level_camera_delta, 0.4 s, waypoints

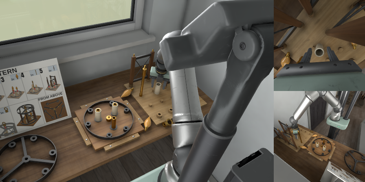R 205 894 1045, 2 99 13, 99 0 -16, 52. Camera 1719, 6 67 74, 100 -10 0

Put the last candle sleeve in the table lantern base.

R500504500
